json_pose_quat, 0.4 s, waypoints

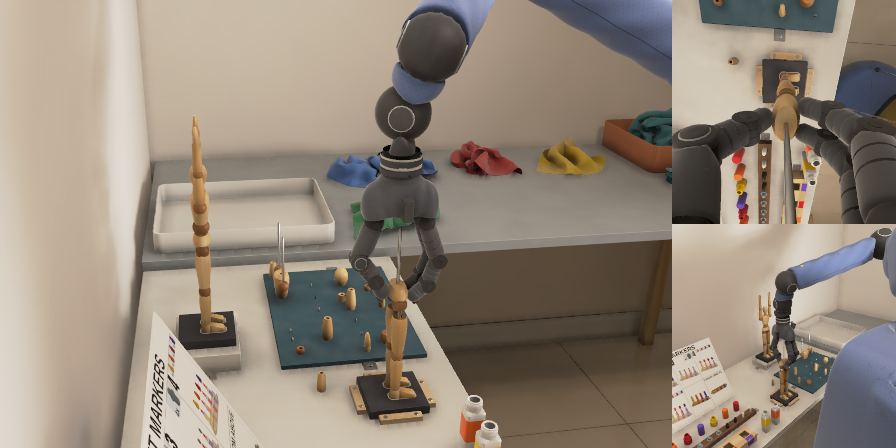R 636 42 193, -1 0 -100, -90 -43 1, 23, tips 0 -22 176, 15 23 178, -15 23 177. Camera 471 1027 709, 23 -89 -39, -97 -26 2
{"arm": {"position": [0.636, 0.042, 0.193], "rotation": [0.002, 0.846, -0.534, -0.007], "gripper": 0.023, "thumb": [0.000, -0.022, 0.176], "index": [0.015, 0.023, 0.178], "middle": [-0.015, 0.023, 0.177]}}

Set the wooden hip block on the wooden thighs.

{"arm": {"position": [0.636, 0.042, 0.182], "gripper": 0.008, "thumb": [0.000, -0.016, 0.174], "index": [0.015, 0.018, 0.176], "middle": [-0.015, 0.018, 0.176]}}
